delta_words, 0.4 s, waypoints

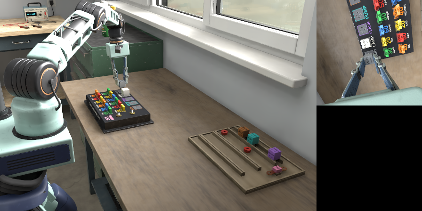R -178 543 1494, 7 100 -3, -91 5 -42, 29. Base. Camera 645, 0 41 91, 100 0 0

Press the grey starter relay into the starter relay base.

R down 4 tipaway 0 close 29
